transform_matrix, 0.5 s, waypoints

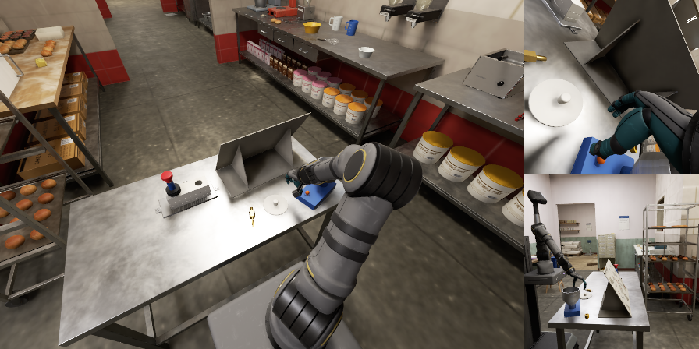R 436 -254 899, 1 -16 -99, 100 2 0, 58, tips 13 4 105, 20 74 106, 5 74 106. Base. Head -28 46. Camera 10 120 1551, 61 -33 -72, -47 -88 0
matrix: -0.024 1.000 0.005 0.436 0.988 0.025 -0.155 -0.254 -0.156 0.001 -0.988 0.899; gripper: 0.058; thumb: 0.013 0.004 0.105; index: 0.020 0.074 0.106; middle: 0.005 0.074 0.106
base: 0.000 0.000 0.000
head: -0.492 0.810

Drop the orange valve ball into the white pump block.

matrix: -0.007 1.000 0.002 0.423 0.985 0.007 -0.175 -0.312 -0.175 0.001 -0.985 0.876
